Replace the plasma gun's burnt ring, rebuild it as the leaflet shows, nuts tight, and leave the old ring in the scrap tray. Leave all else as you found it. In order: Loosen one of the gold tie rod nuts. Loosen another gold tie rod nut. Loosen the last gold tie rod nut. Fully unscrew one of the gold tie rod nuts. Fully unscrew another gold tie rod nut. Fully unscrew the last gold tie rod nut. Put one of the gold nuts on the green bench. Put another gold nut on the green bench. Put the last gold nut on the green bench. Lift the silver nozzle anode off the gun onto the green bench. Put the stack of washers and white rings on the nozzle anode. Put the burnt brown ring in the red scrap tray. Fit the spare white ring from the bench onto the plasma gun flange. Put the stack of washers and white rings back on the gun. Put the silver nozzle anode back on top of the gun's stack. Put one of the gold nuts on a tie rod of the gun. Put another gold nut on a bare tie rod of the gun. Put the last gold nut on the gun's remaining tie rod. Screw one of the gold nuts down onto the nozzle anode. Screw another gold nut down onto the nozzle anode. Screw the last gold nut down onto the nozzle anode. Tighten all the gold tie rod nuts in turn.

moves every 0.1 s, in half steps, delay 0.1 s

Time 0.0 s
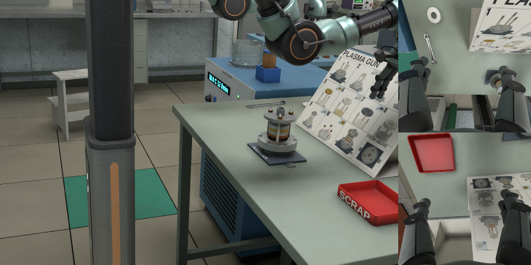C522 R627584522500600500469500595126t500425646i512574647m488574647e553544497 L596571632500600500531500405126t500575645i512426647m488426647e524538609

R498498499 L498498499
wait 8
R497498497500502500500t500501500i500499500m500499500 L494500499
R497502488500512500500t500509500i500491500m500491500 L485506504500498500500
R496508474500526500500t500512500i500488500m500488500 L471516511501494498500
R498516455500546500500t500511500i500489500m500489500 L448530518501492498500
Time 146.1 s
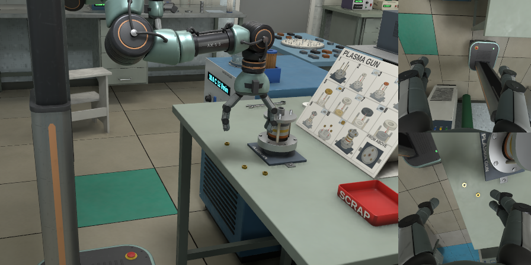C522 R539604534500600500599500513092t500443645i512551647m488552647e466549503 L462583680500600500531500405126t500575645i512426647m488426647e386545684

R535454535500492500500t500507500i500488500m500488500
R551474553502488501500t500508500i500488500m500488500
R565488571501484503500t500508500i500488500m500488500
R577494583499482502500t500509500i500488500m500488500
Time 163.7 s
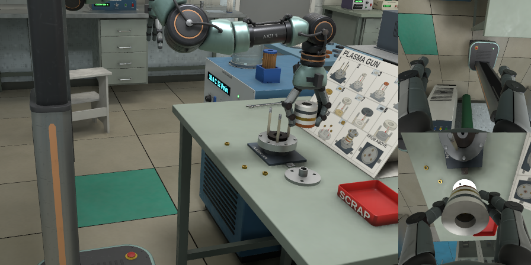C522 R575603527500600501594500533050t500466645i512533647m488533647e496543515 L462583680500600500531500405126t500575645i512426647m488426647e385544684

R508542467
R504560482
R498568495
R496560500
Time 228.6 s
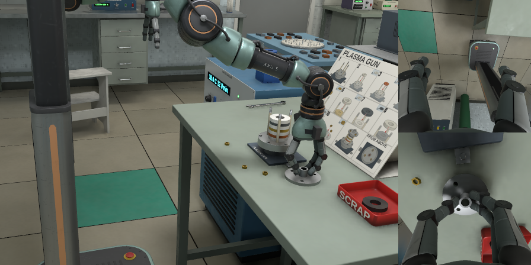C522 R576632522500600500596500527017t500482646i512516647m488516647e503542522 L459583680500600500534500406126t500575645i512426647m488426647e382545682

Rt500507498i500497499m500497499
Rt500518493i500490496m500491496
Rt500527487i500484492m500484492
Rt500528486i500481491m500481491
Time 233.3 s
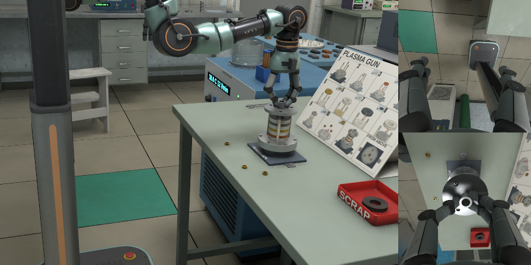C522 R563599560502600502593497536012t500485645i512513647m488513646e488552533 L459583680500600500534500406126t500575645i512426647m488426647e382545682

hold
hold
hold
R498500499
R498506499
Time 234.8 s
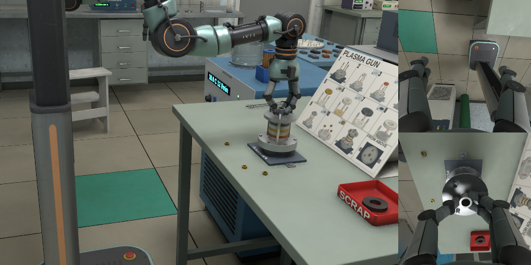C522 R563604560502600502593497536014t500483646i512514647m488514647e487553534 L459583680500600500534500406126t500575645i512426647m488426647e382545682

Rt500498500i500503500m500502500
Rt500497500i500504500m500504500
Rt500492500i500509500m500509500
Rt500489500i500512500m500513500
Rt500493500i500509500m500510500
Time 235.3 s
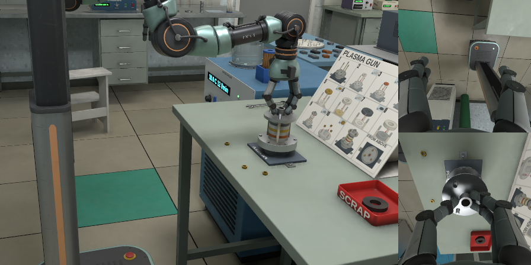C522 R563604560502600502593497536025t500478646i512520647m488520647e487553534 L459583680500600500534500406126t500575645i512426647m488426647e382545681

Ri500504500m500505500
hold
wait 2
R498490499
R498476499
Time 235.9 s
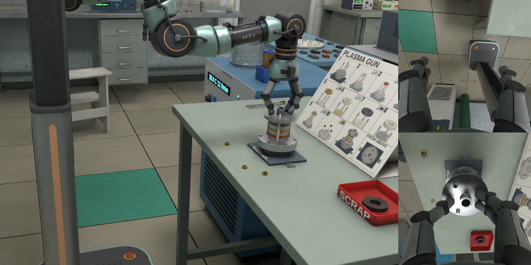C522 R563604560502600502593497536037t500472646i512527647m488527647e487553534 L459583680500600500534500406126t500575645i512426647m488426647e382545682

R498468499499500502500
R498466499498500504500
R500474500498500504500
R500486500
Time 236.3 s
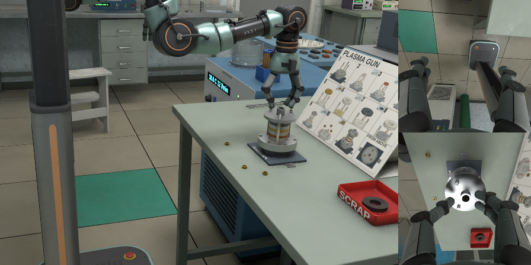C522 R563598560501600501593499536037t500472646i512526647m488527647e489552534 L459583680500600500534500406126t500575645i512426647m488426647e382545682

R498496499499500502500
hold
hold
hold
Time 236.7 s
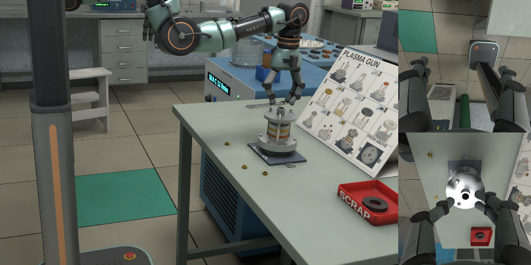C522 R563597560500600501593500536037t500472646i512526647m488527647e489552534 L459583680500600500534500406126t500575645i512426647m488426647e382545682

hold
R499500497
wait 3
Rt500498501i500502501m500502501
Rt500486504i500514503m500513503
Rt500469504i500531503m500526503
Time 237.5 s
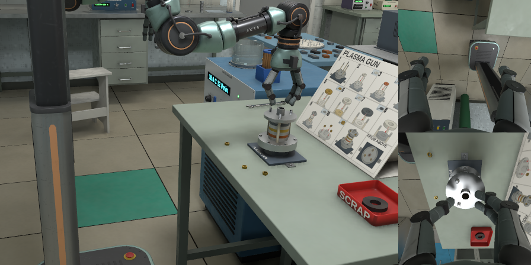C522 R563597560500600501593500536039t500471646i512527647m488528647e489552534 L459583680500600500534500406126t500575645i512426647m488426647e382545682

Rt500461500i500537500m500539500
Rt500467497i500535497m500536497
Ri500522496
Rt500488497
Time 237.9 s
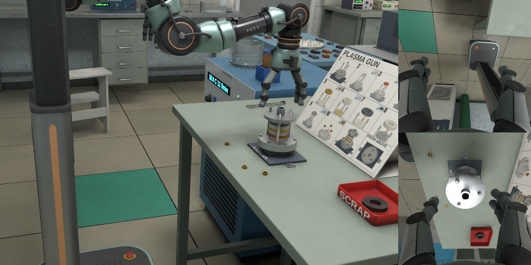C522 R563597560500600501593500536118t500432648i512567649m488567649e489552534 L459583680500600500534500406126t500575645i512426647m488426647e382545682

hold
hold
R484500483500504500500t500509500i500493500m500492500
R467502462500508500500t500513500i500489500m500489500
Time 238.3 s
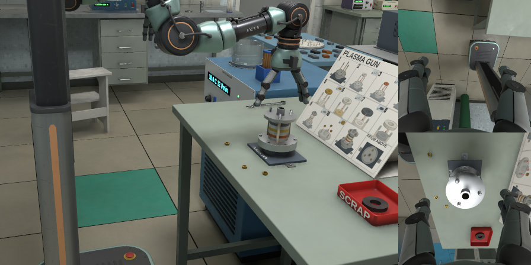C522 R563597560500600501593500536126t500424646i512573647m488573647e489552534 L459583680500600500534500406126t500575645i512426647m488426647e382545682

R448506434500514500500i500489499m500489499
R429510412500520500500t500509499i500490499m500490499
R424512405500520500500t500507499i500490499m500489499
R428514411500518500500t500506500i500488500m500488500
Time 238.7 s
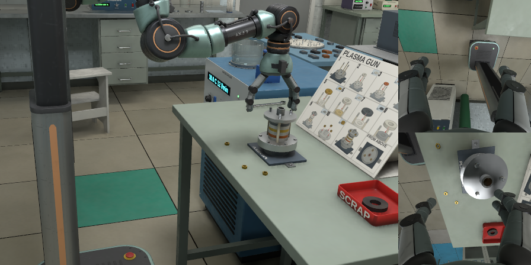C522 R551599544500600500597500524104t500439646i512559647m488559647e476551511 L459583680500600500534500406126t500575645i512426647m488426647e382545682

R442526432500516500500t500506500i500488500m500487500
R457540452502512501500t500507500i500487497m500487496
R474560472502506501500t500508500i500488493m500488492
R486578484500504500500t500508500i500487487m500487485
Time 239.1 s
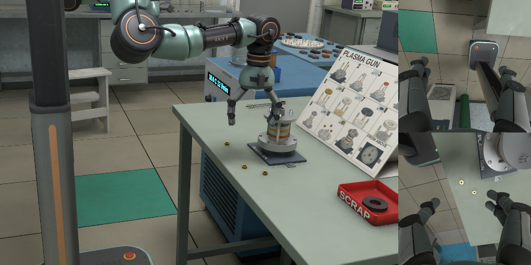C522 R540607531500600501599500514080t500446646i512544645m488543645e467546497 L459583680500600500534500406126t500575645i512426647m488426647e383545681

R494588495t500508499i500488487m500488488
R496590498t500509495i500489491m500489492
R497576501t500510491i500490496m500490497
R497556501t500510488i500491499m500490499
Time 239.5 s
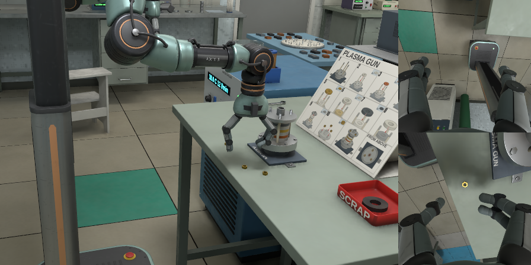C522 R539626530500600501599500513055t500457643i512529632m488529631e465551505 L459583680500600500534500406126t500575645i512426647m488426647e383545681

R498528499t500512488i500494499m500494499
Rt500510492i500494500m500495500
Rt500508496i500495500m500497500
Rt500506499
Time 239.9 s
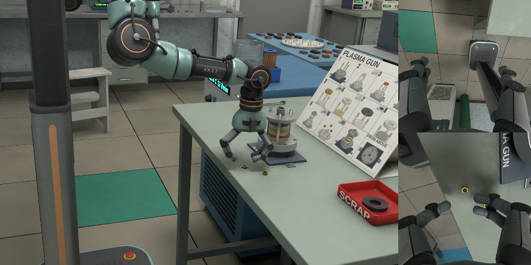C522 R539632530500600501599500513034t500470630i512521631m488521631e465552507 L459583680500600500534500406126t500575645i512426647m488426647e383545681

Rt500505500
Rt500503500
Rt500505499i500497499m500497499
Rt500503500i500500499m500499500
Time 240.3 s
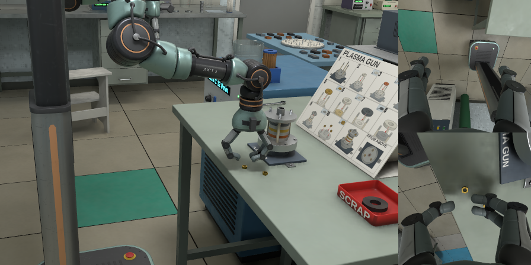C522 R539631530500600501599500513026t500476630i512518631m488519631e465552507 L459583680500600500534500406126t500575645i512426647m488426647e383545681

Rt500503499i500498499m500498499
Rt500506497i500496498m500496498
R497500501t500502500i500501500m500501500
R496510509500496500500
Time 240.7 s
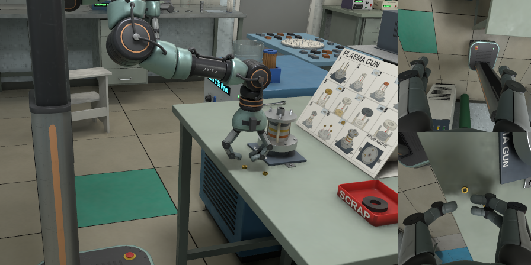C522 R539631530500600501599500513018t500481628i512516630m488516629e465552507 L459583680500600500534500406126t500575645i512426647m488426647e383545681

R496522518500494500500i500503501
R497526519500496500500
R497526510
R496520505
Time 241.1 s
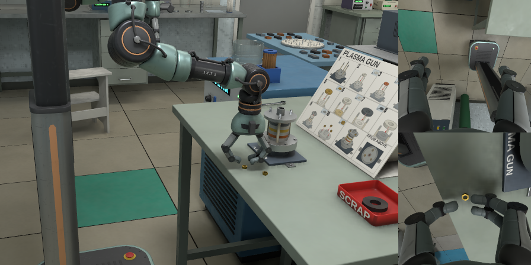C522 R538636533500600500599500516021t500480629i512518630m488518630e465554512 L459583680500600500534500406126t500575645i512426647m488426647e383545681

R497512501
hold
hold
hold
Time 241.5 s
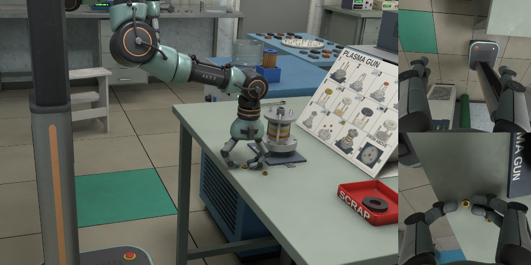C522 R538639533500600500599500516021t500480629i512518630m488518630e466554513 L459583680500600500534500406126t500575645i512426647m488426647e383545681

R498498499t500506500i500495500m500496500
hold
Rm500495500
Rt500503500i500495500m500495500
Rt500503500i500495500m500496500
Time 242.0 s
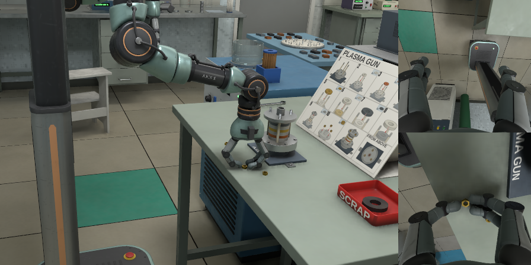C522 R538639533500600500599500516011t500486629i512514630m488514630e466554513 L459583680500600500534500406126t500575645i512426647m488426647e383545681

Rm500495500
Rt500503500i500495500m500495500
Rt500504500i500495500
Rt500504500i500495500m500495500
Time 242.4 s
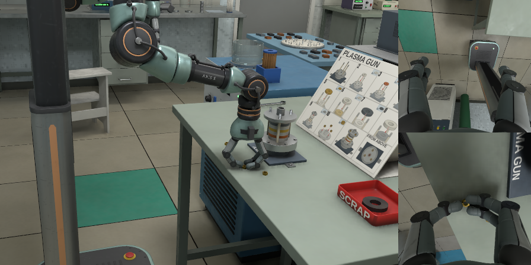C522 R538639533500600500599500516003t500489630i512509630m488509630e466554513 L459583680500600500534500406126t500575645i512426647m488426647e383545681

Rt500500499i500499500m500499500
Rt500502498i500498498m500498498
Rt500504496i500497497m500497497
Rt500505497i500496497m500496497
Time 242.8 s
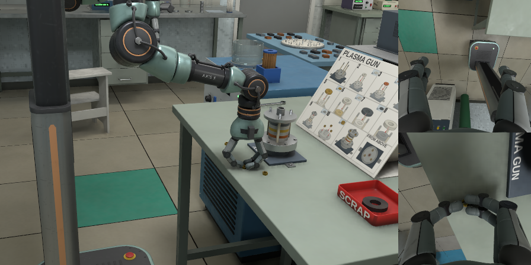C522 R538639533500600500599500516002t500489630i512508631m488509631e466554513 L459583680500600500534500406126t500575645i512426647m488426647e383545681

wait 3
R498498499
R498494499
R498488499
R498486499
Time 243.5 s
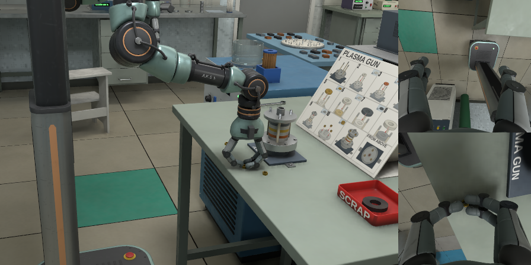C522 R538638533500600500599500516002t500489629i512508631m488509631e465554513 L459583680500600500534500406126t500575645i512426647m488426647e383545681

R498484499
R498482499
R498484499
hold
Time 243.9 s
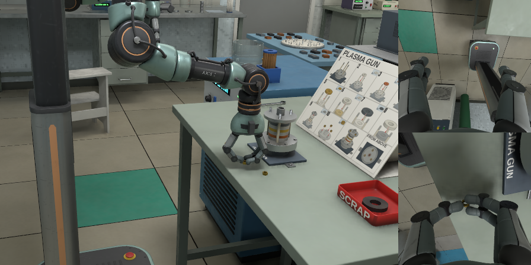C522 R538635533500600500599500516002t500489629i512508631m488509631e465554512 L459583680500600500534500406126t500575645i512426647m488426647e383545681

R498496499
hold
hold
R498478499
R498452499
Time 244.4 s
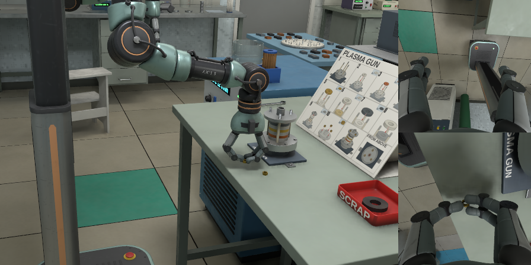C522 R538633533500600500599500516002t500489629i512508631m488509631e465553510 L459583680500600500534500406126t500575645i512426647m488426647e383545681

R498416499
R500390500
R504392502
R510408507
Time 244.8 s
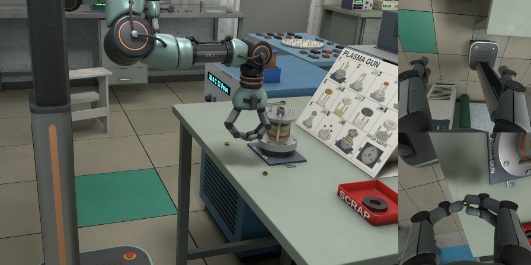C522 R538612533500600500599500516002t500489629i512508631m488509631e465549501 L459583680500600500534500406126t500575645i512426647m488426647e383545681

R526430519
R541452534
R562476550499502502500
R577490562499504502500
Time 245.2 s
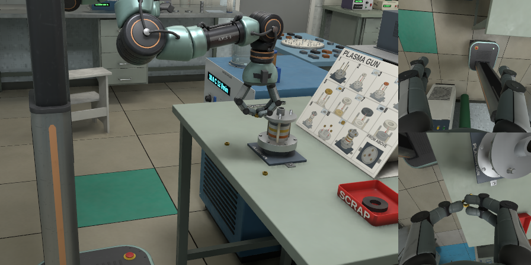C522 R548602540500600500599500515002t500489629i512508631m488509631e475551509 L459583680500600500534500406126t500575645i512426647m488426647e383545681

R576496564500504500500
R567500555t500504498i500495496m500495497
R538510532
R513516511
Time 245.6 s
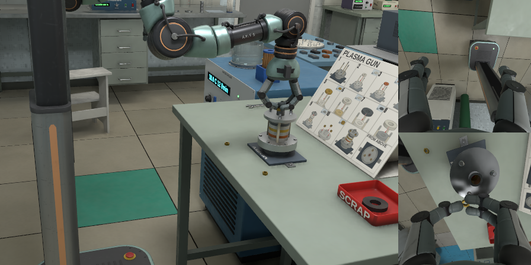C522 R562603552499600500599501513002t500489629i512508631m488509631e487552526 L460583681499600500534500406126t500575645i512426647m488426647e382545681

R500512500
hold
hold
hold
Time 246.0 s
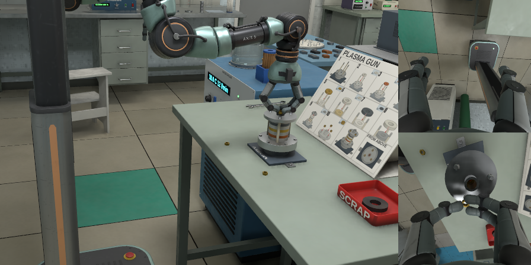C522 R562604552500600500599500513002t500489629i512508630m488509631e487552527 L459583680500600500534500406126t500575645i512426647m488426647e382545682

hold
hold
R498502499
R498504499
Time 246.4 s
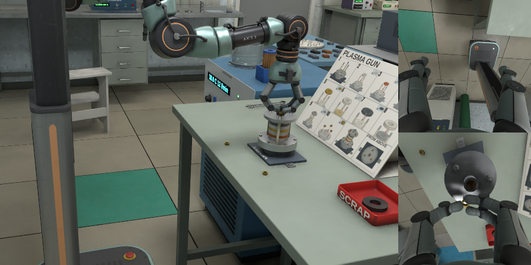C522 R562605552500600500599500513002t500489629i512508630m488509631e487552527 L459583680500600500534500406126t500575645i512426647m488426647e382545682

R498506499
R498506499
R498508499
R498508499
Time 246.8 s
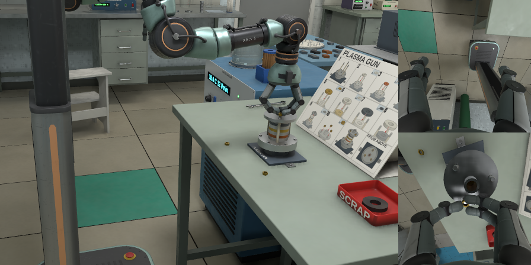C522 R562606552500600500599500513002t500489629i512508630m488509631e486552527 L459583680500600500534500406126t500575645i512426647m488426647e382545682

R498506499
R499504497
hold
hold
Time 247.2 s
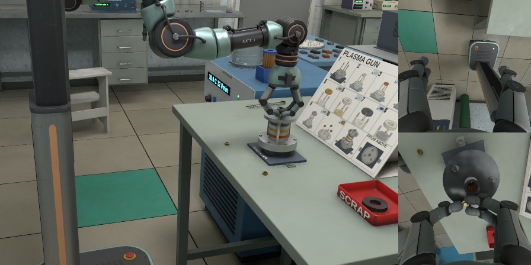C522 R562607552500600500599500513002t500489629i512508630m488508630e486552528 L459583680500600500534500406126t500575645i512426647m488426647e382545681

hold
R499502497500530500500
R499502497500558500500
R499502497500568500500
R499500497500570500500
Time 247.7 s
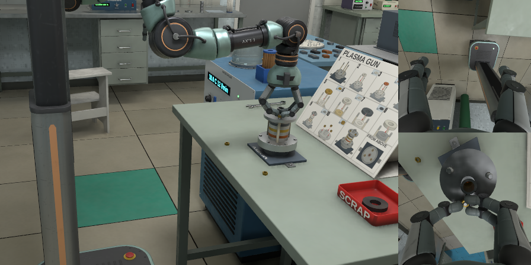C522 R562607552500600500599500487002t500489629i512508630m488508630e486552528 L459583680500600500534500406126t500575645i512426647m488426647e383545681

R499500497500570500500
R499500497500564500500
R499496497500540500500
R499492497
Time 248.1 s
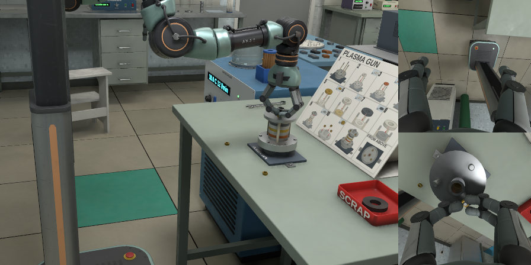C522 R562607552500600500582500443002t500489629i512508630m488508630e486552528 L459583680500600500534500406126t500575645i512426647m488426647e383545682

hold
hold
Ri500496498
Rt500506496i500498500m500497499
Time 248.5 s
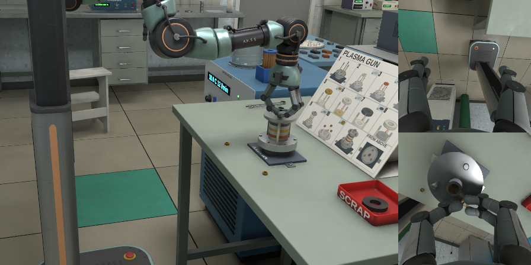C522 R562607552499600500580501441000t500489630i512505628m488507629e486552528 L459583680500600500534500406126t500575645i512426647m488426647e382545682

Rt500505497
Rt500499499i500503501m500503501
Rt500492501i500510502m500510502
Rt500488502i500513502m500514502
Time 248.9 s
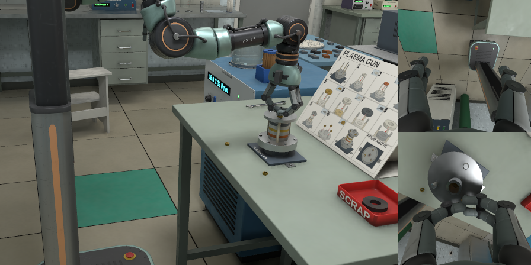C522 R562606552500600500580500441000t500492627i512505628m488505629e487552527 L459583680500600500534500406126t500575645i512426647m488426647e383545682

Rt500489502i500512502
Ri500508501
hold
hold
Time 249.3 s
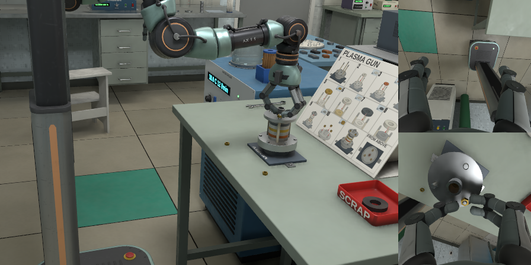C522 R562606552500600500580500441020t500481629i512517631m488518630e487552527 L459583680500600500534500406126t500575645i512426647m488426647e382545682

hold
hold
R498496499
R498482499
R497470496500502500500
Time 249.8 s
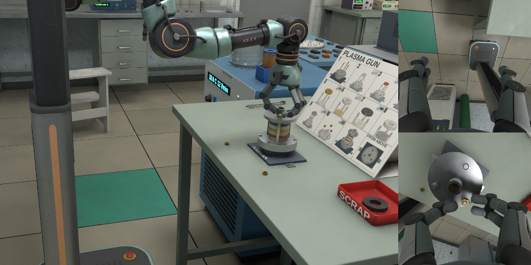C522 R562606552500600500581501441021t500480629i512519631m488518630e487552527 L459583680500600500534500406126t500575645i512426647m488426647e382545682

R489474481500506500500
R480484459500510500500
R467492431500518500500
R458498408500524500500
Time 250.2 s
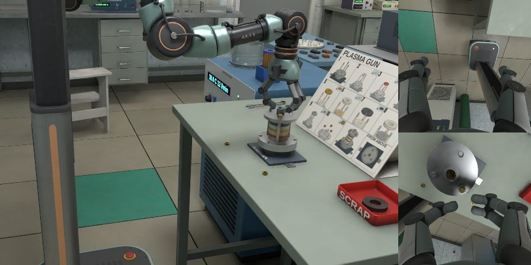C522 R558601544500600500575500434021t500480629i512519631m488518630e484551517 L459583681500600500534500406126t500575645i512426647m488426647e382545682

R458504404500526500500
R463508417502522501500
R470524439502516501500
R478540458500512500500
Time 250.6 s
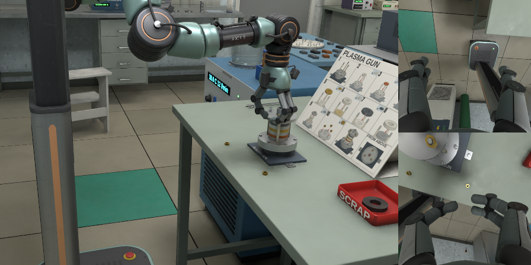C522 R550604526500600501564501423021t500480629i512519631m488518630e477544497 L459583680500600500534500406126t500575645i512426647m488426647e383545682

R487562476500508500500
R495576488
R497586496
R497584501
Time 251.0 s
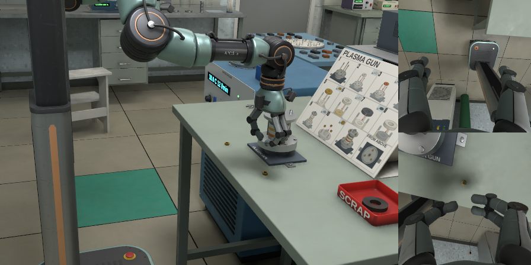C522 R549618522499600501561501421021t500480629i512519631m488518630e474546498 L459583680500600500534500406126t500575645i512426647m488426647e383545681

R496568500
R496548500
R497522501
R498506499
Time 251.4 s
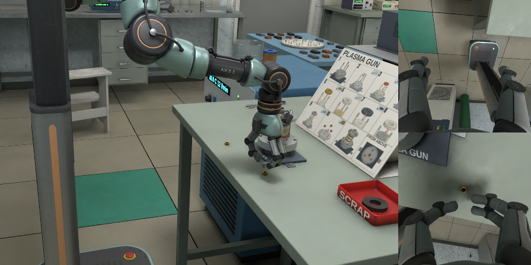C522 R549631523499600501561501421021t500480629i512519631m488518630e475550506 L459583680500600500534500406126t500575645i512426647m488426647e383545681

hold
hold
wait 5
R505510509500502500500
R512522517
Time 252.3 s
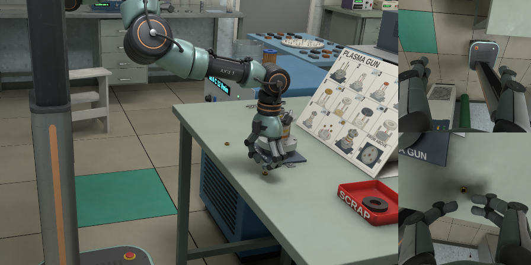C522 R549632523500600500561501421021t500480629i512519631m488518630e475550508 L459583680500600500534500406126t500575645i512426647m488426647e383545681

R511528514500502500500
R505526507
R501518503
R498508499
